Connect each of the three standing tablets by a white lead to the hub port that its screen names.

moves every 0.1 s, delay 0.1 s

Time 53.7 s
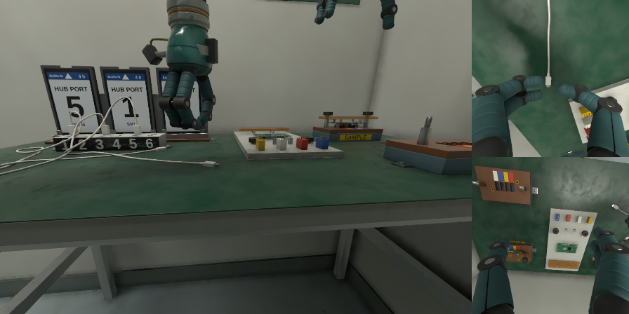C515 R559458350501600501403501477126t500425646i512574647m488574647e605426296 L485509331500600506527494596021t500519630i512482631m488482631e419447292

L502512499495497499500
L500504500
hold
hold
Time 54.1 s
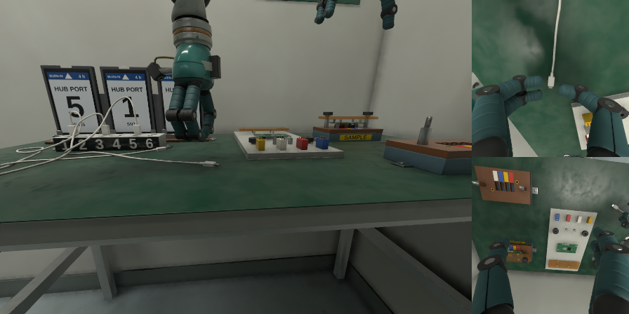C515 R559458350501600501403501477126t500425646i512574647m488574647e605426296 L486514331502600499523500597021t500519630i512482631m488482631e421452293

hold
L502508500500501500500
L504517500500502500500
L505522500500503500500
L504521501500503500500
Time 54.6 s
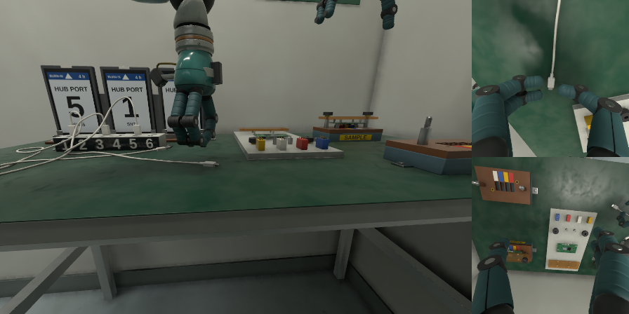C515 R559458350501600501403501477126t500425646i512574647m488574647e605426296 L487517331502600499525500597021t500519630i512482631m488482631e421454294

L502518500
L501515500e501506501
L500512500e500502500
L500509500
